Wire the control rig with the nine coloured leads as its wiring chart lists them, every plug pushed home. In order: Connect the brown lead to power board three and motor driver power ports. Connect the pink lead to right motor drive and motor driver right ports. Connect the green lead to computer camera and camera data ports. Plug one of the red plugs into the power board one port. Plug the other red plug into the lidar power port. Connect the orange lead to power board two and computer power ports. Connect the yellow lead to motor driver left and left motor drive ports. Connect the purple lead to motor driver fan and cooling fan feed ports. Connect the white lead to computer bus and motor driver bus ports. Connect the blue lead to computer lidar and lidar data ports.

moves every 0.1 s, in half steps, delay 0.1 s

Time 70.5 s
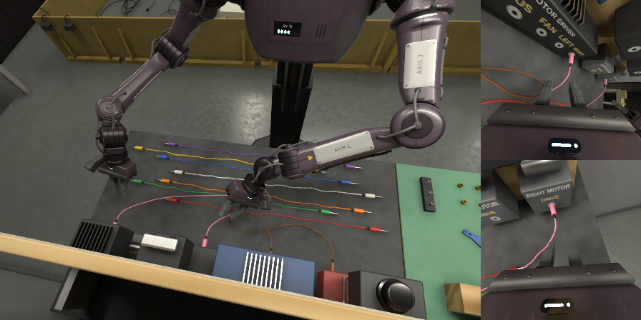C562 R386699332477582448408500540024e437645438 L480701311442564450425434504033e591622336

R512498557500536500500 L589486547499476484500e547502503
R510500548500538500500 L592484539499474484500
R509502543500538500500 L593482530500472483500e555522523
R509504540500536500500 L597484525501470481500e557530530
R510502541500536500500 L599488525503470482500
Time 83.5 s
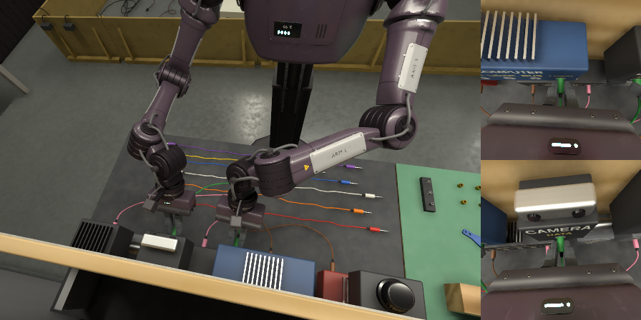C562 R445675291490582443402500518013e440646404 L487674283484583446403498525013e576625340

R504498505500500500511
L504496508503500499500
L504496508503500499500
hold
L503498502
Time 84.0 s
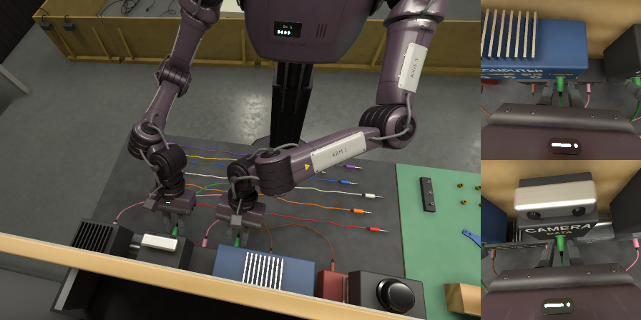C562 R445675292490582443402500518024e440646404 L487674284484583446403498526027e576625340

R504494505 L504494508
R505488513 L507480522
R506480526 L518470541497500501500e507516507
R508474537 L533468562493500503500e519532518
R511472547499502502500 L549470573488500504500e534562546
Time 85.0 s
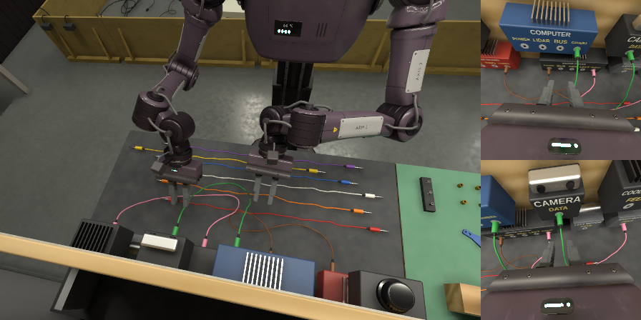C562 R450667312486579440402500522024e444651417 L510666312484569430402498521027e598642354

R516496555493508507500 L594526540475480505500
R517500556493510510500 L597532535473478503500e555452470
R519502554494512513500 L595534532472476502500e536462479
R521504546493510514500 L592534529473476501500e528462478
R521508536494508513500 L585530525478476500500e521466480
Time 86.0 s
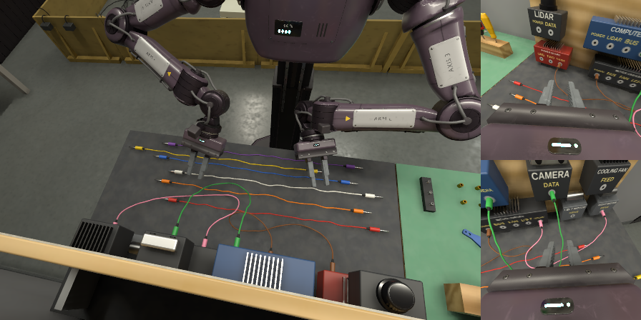C562 R457669331463569437408484537024e409614422 L550680324514539409401499485027e616626345

R506510523499506509500 L541514497500482500500e516500509
R505512521499504509500 L541516494503482499500e517498507
R510516521500506510500e504500459 L543518486506478502500e521494505
R515518527501510513500e512520457 L546520479509472504500e529494510
R518522530499514512500 L548520473514470505500e535502524
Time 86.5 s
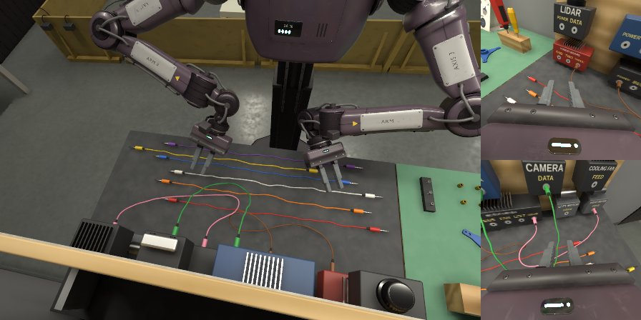C562 R458673337452564440413476543024e409610409 L561685321532543416407499464027e622625347

R521524526500516507500 L547520471517470507500e538512533
R519526518502518501500 L547520471516468509500
R516526511503520495500 L547520471513468509500
R512522504502518489500 L547520471513470509500
R508520498501516484500 L544520472515470510500
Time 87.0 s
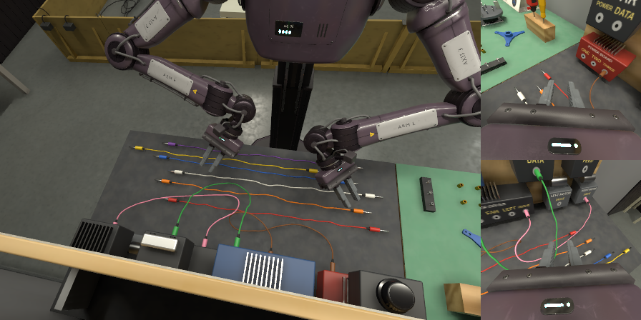C562 R463680341443565450421476557024e415621405 L574691312551557436422499438027e631630358

R507518493501514484500 L544520472512468511500
R506518492501514484500 L547520471511468512500
R507516493500514483500 L545520470511470512500
R506516495499514484500 L544524472510470514500
R506514495499512484500 L540528477510470514500
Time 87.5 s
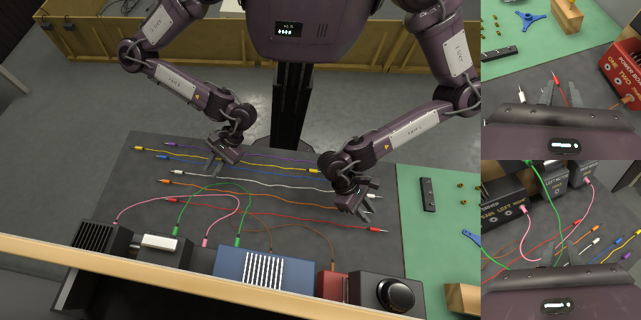C562 R464685338448574458427487568024e418628410 L587697304559570460444500417027e631639370

R506514495498512482500 L538536480509470516500
R504512498499512484500 L534544487507470515500
R504508501499510487500 L525550493505474513500
R504506501498510489500 L516548499505480511500
R502504504497508493500 L510540500503486509500
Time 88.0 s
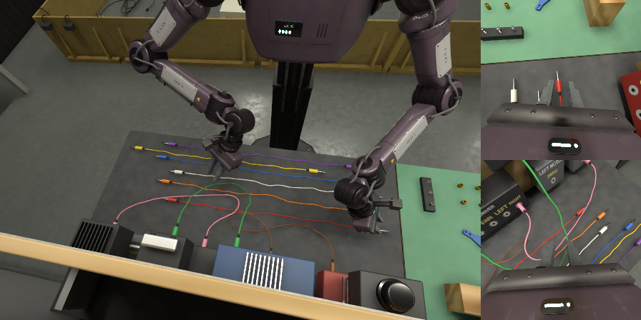C562 R466688337455581463434498575024e422634416 L595710301557580481468500405027e623647377

R502500504498504496500 L506528502501490506500
R502500504499502497500 L503514502501494503500
L502504501499498502500
hold
hold
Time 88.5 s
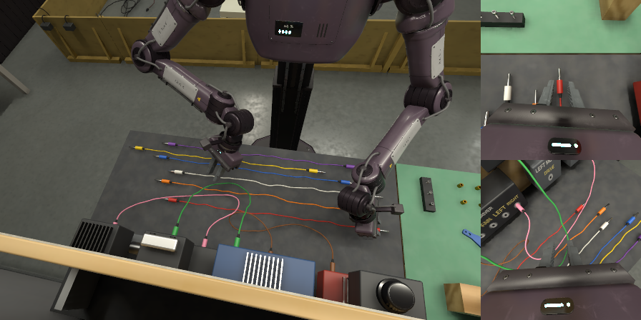C562 R466689338456582463436500577024e423635417 L596714301555582484473500404027e621649378

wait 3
R499500502 L498498499
L497498498
hold
hold
L501504503500504500500
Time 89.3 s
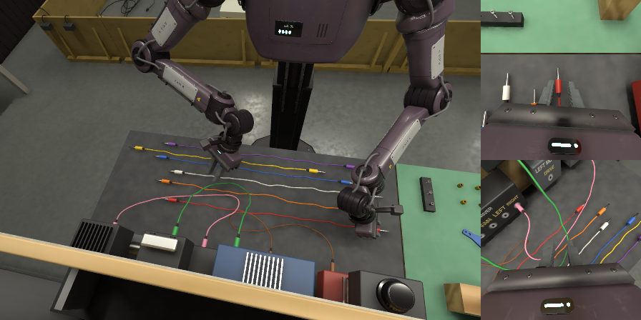C562 R465689337456582463436500577024e423635417 L595714300555582484472500404027e621649377

L501508503500506500500
L501516503500506500500
L501522503500506500500
L499518502
L502512501
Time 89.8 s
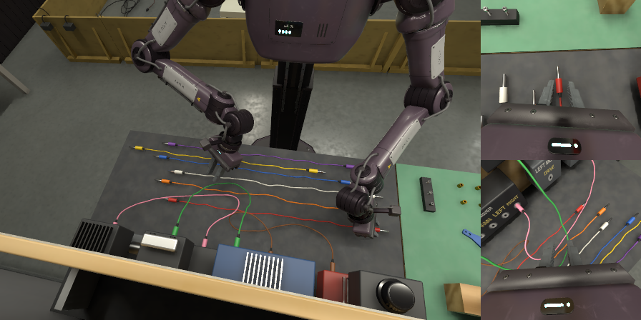C562 R466689337456582463436500577024e423635417 L595718300554582482468500405027e621649377

hold
L501500503
L501498503500500500473
hold
hold
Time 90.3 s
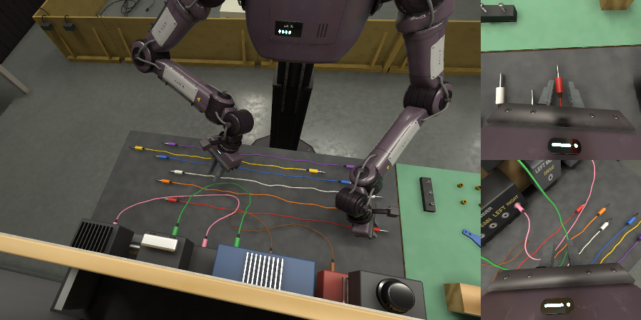C562 R466689337456582463436500577024e423635417 L595719300554582482468500405025e621649377

L499500502
hold
hold
L499498502
L501484503
L502468501
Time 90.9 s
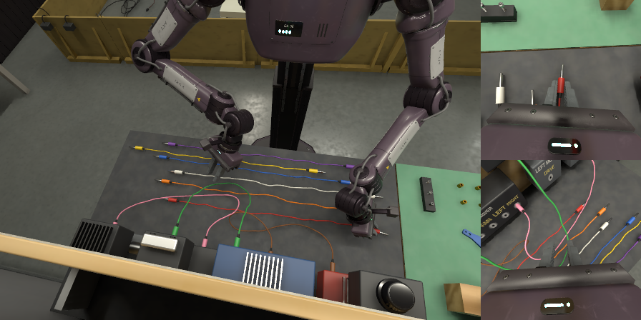C562 R466689337456582463436500577024e423635417 L595718300554582482468500405013e621649377

L502450501
L501442503
L501452503500500500500
L503468502
L502484501
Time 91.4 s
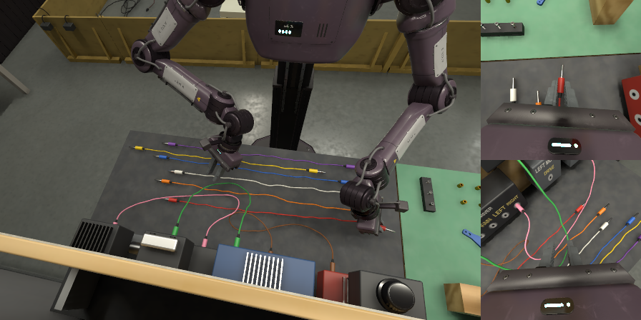C562 R466689338456582463436500577024e423635417 L595706300554582481467500405013e624648379

hold
hold
hold
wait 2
L505492506500506500500
L509482508500514500500
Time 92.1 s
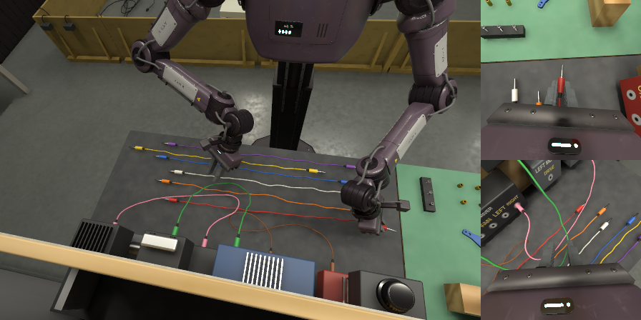C562 R466689337456582463436500577024e423635417 L595705300554582481467500406013e625647379

L515476510500522500500
L519474511500528500500
L520476509500532500500
L521480505500534500500
L522486500500536500500
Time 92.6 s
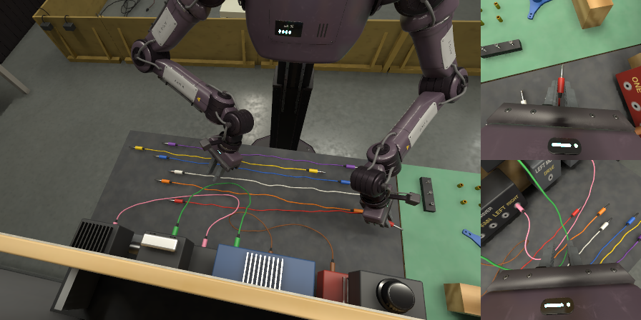C562 R466689338456582463436500577024e423635417 L599699302547582469445500417013e634644388

L521488498498536499500
L522492496498536499500
L522494496500536500500e519486540
L521496498500534500500
L520500499499534502500
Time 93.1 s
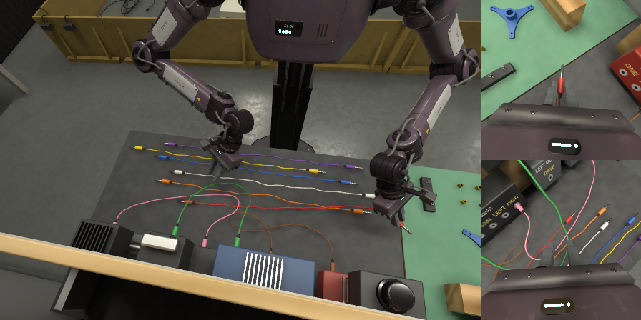C562 R466689337456582463436500577024e423634417 L605697301534582454420500440013e641639399

L522506500499536502500
L522506500500536500500
L520508502500534500500
L520512502500534500500e530466509
L520514502500536500500
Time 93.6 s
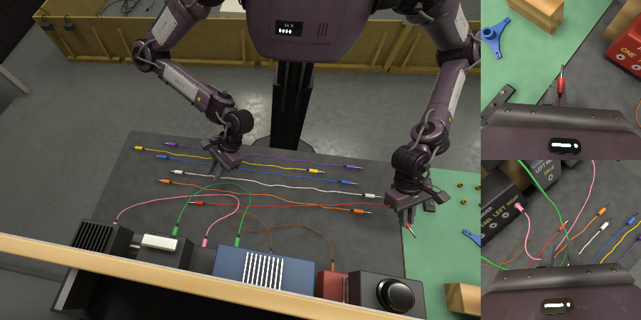C562 R466689337456582463436500577024e423635417 L611699301517582445405500470013e647632407

L521514505500536500500
L521514505500536500500
L519512504500534500500
L517510504500530500500
L514508505500526500500
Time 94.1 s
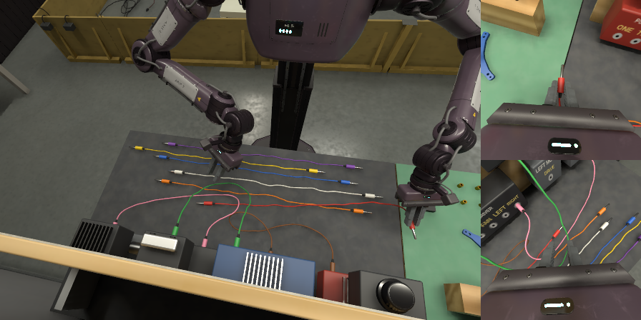C562 R466689337456582463436500577024e423635417 L617703301498582443400500504013e654623407

L509506504500520500500
L508502503500512500500
L502502504500506500500
L501500503
hold
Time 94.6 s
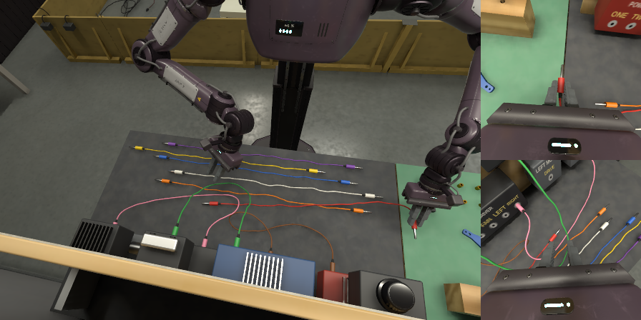C562 R466689337456582463436500577024e423635417 L619705302490582444401499517013e655620406

hold
hold
B498492500
B495478500
L494494505498500499500 B491463500
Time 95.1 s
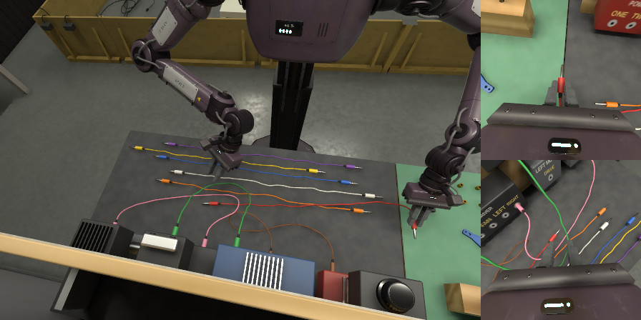C562 R465689338455582464436499577024e419635419 L618706302489582444401499517013e652620408

B488453500
B488449501
B489453501
B491463500
R513498495500500500500 B494478500
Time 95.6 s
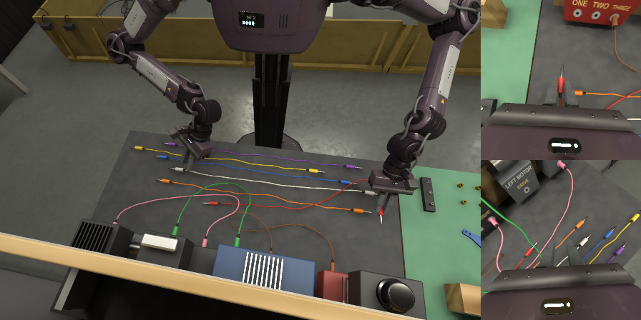C562 R438689349456582463436500577024e396635429 L592704314491582443401501517013e628620418

hold
hold
hold
hold
L491494506
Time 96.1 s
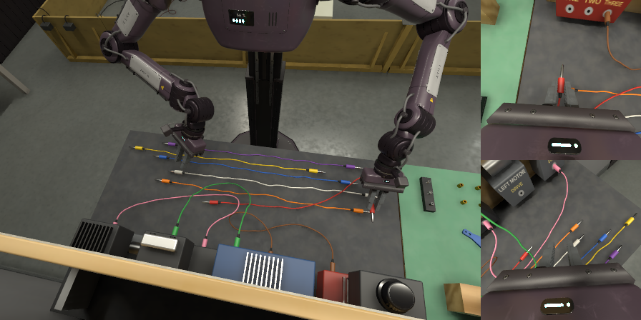C562 R438689349456582463436500577024e394635430 L592705314490582444401499517013e627620419

hold
hold
R502498501
hold
hold
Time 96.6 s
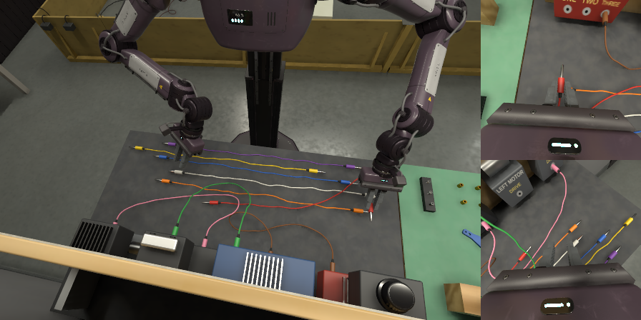C562 R437689350456582463436500577024e394635430 L590705315490582443401500517013e627620419

hold
L495498487
L489500466
L487504445
L486506429
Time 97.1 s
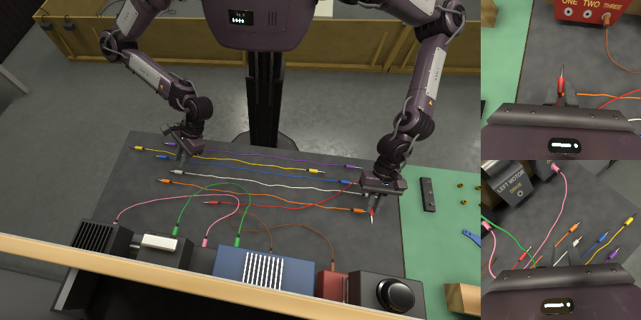C562 R437689350456582463436500577024e394635430 L589705309490582443401500517013e624625414

L484506418
L482506417
L482504424
L484502435
L488502450
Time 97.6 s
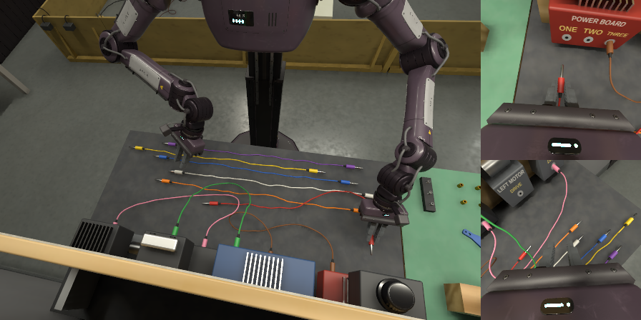C562 R437689350456582463436500577024e394635430 L586708289490582444401500517013e615634400

L491502464
L495500479
L498498492
hold
hold
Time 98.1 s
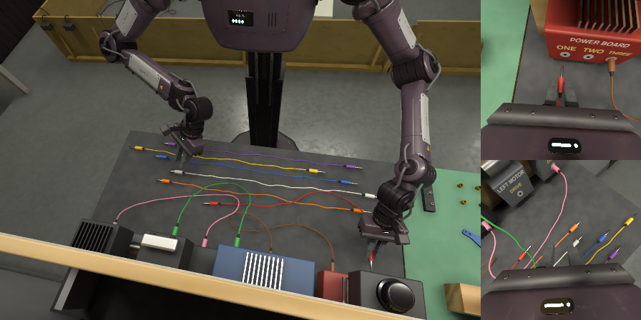C562 R437689350456582463436500577024e394634430 L584709279490582443401500517013e610637392

L499498502
hold
L498498499
L494498488
L489498478
L489498478
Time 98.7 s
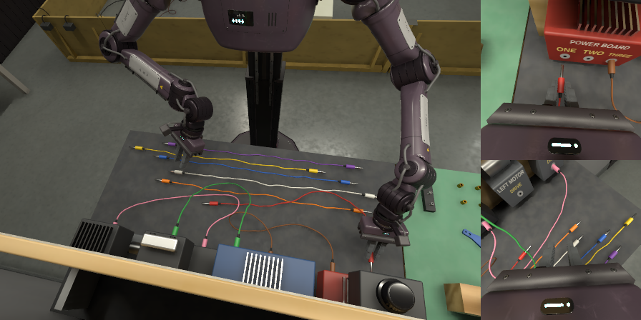C562 R437689350456582463436500577024e394634430 L583709277490582443401500517013e608638389

L493498483
L496496485
L498496482
L496498478
L494496474
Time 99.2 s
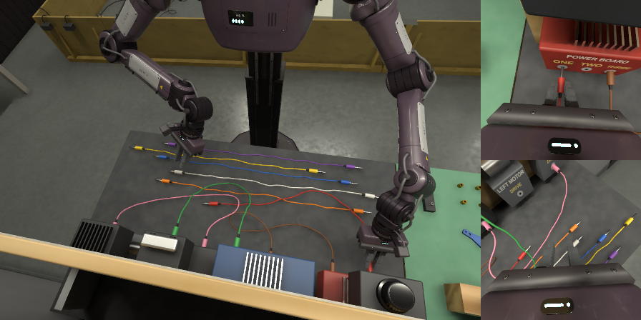C562 R437689350456582463436500577024e394634430 L582709271490582444402499517013e604638384

L495496472
L495496475
L497498473
L497498476
L497498483
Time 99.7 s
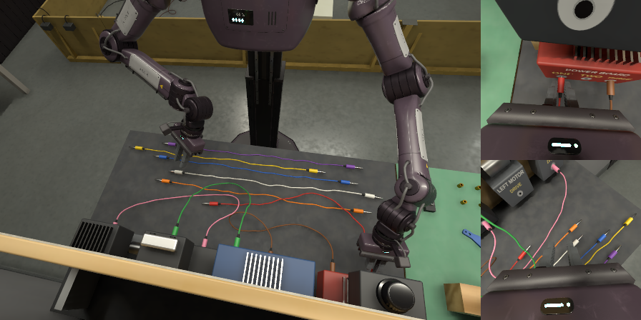C562 R437689350456582463436500577024e394635430 L581709266490583444402500517013e601637379

L499496487
L500496493
L501496498
L501496503
L501496506
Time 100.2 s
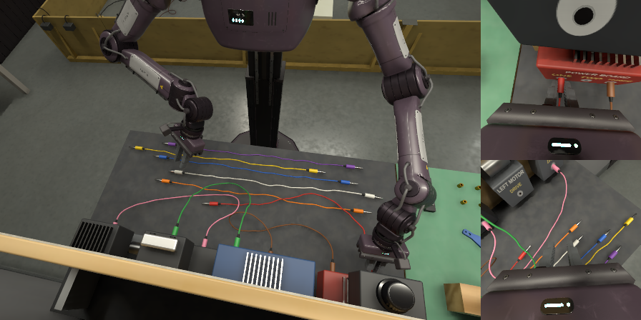C562 R437689350456582463436500577024e394635430 L581709266490583444401500517013e602638380

L501496506497500501500
hold
hold
L499496504500500500514
L499496504500500500511
hold
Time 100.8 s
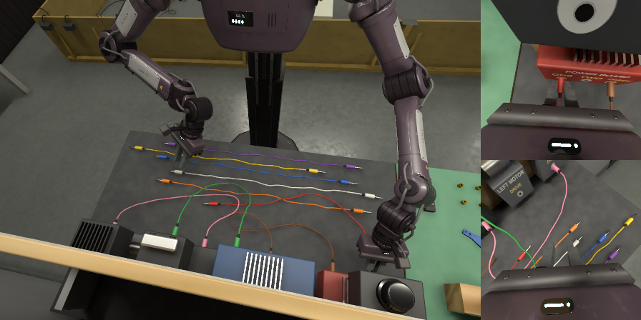C562 R437689350456582463436500577024e394634430 L581709266490582444401500517013e602638380

L501496506
hold
hold
hold
hold
L500492510
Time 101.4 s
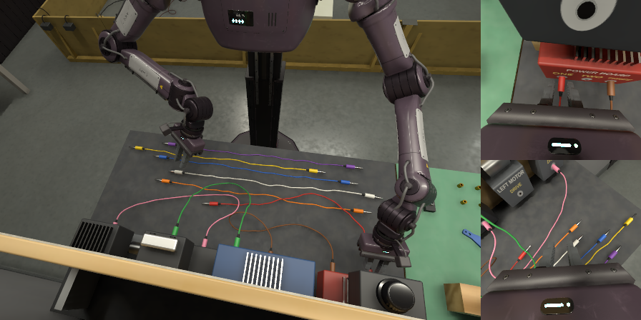C562 R437689350456582463436500577024e394634430 L581709267490582444401500517024e602638381

L503480524
L505472545498498499500
L506468569497492501500
L503470587499486502500
L498474598497480501500e545484575
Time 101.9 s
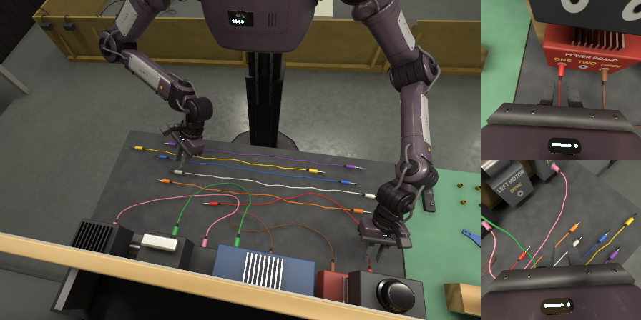C562 R437689350456582463436500577024e394634430 L582702281493581442401500511024e611637395

L492478596497474501500
L483482588497468501500
L477484572498464499500
L471486556498464499500
L469488544498464499500
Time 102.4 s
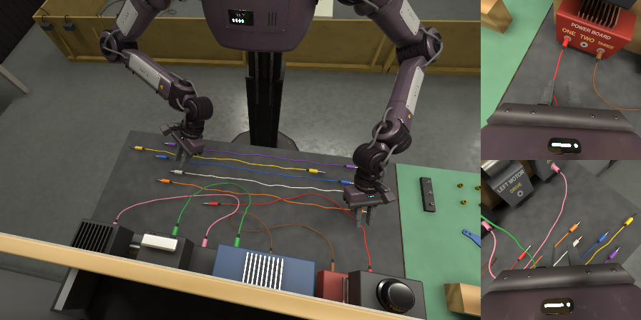C562 R437689350456582463436500577024e394635430 L577697302511580441402500482024e616635410

L469490537498462499500
L469490534500462500500
L468492536502464501500
L469498537503464502500
L469506534505466503500
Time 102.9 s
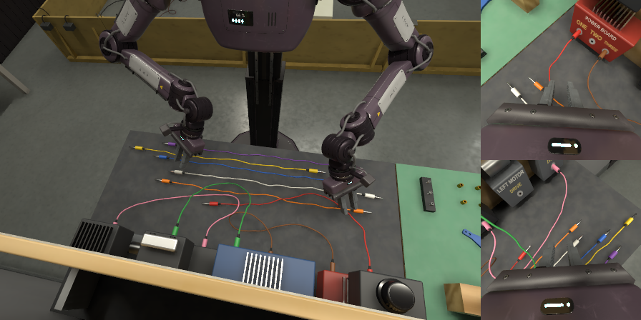C562 R437689350456582463436500577024e394635430 L568695312530581449414499449024e612639407

L470514533508468506500
L473520532513468509500
L474526531515468513500
L474530531516470516500
L474532531516472516500
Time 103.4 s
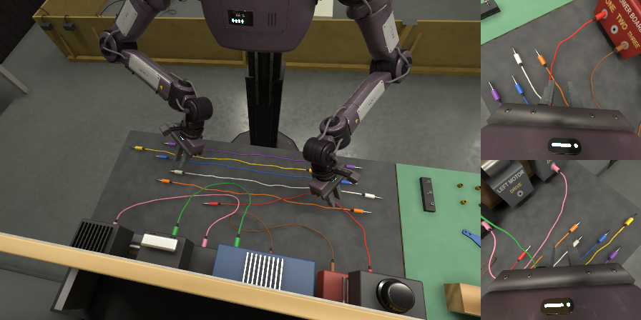C562 R437689350456582463436500577024e394634430 L560701320534589469434499425024e599649407

L475532529513472516500
L475530529512472518500
L475530529512472518500
L476530527511472520500
L480526525509470518500
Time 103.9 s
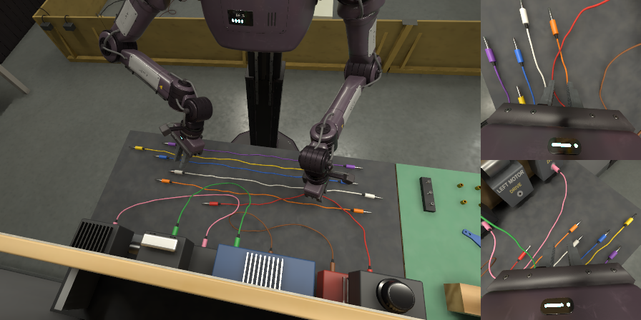C562 R437689350456582463436500577024e394634430 L553710327523597488456500410024e583656414

L482520522507472517500
L487512518506476516500
L492506512504480515500
L497502508504484512500
L499502504503490507500
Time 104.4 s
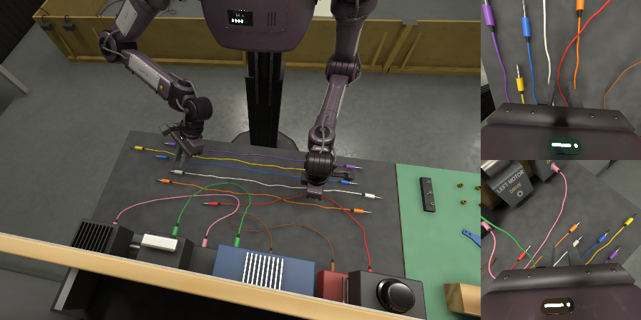C562 R437689350456582463436500577024e394635430 L550714331510599498477500403024e571659419

L499500502501496503500
L499498502499498502500
hold
hold
hold
L503508499
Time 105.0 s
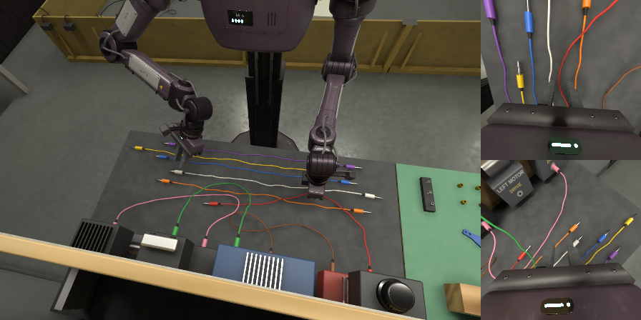C562 R437689350456582463436500577024e394635430 L550714332508600498479500402024e570659420

L504518498
L504526498
L503526499
L502520501
L502512501
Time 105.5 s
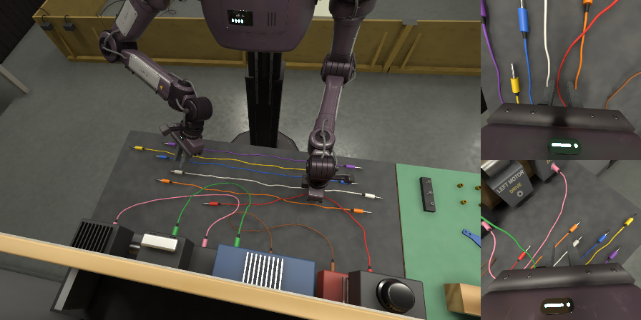C562 R437689350456582463436500577024e394635430 L550719331508600498479500402024e569659419

hold
hold
L501500503500500500476
hold
hold
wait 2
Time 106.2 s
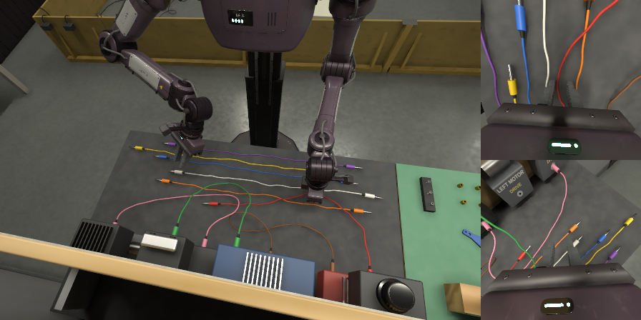C562 R437689350456582463436500577024e394635430 L550720331509600498479500402010e569659419

L502500501
L502498501
L502484501
L502468501
L502452501
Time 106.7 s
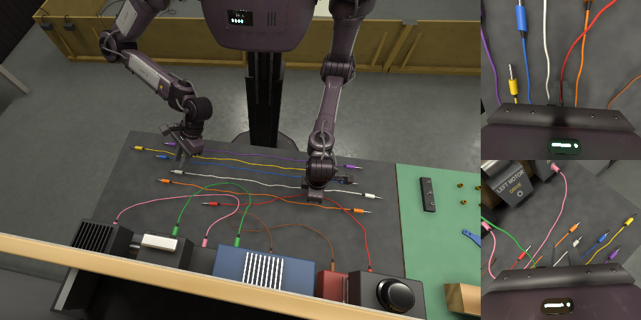C562 R437689350456582463436500577024e394635430 L550718331508600498479500402003e570659419

L501444503
L501452503
L502468501
L502484501
hold
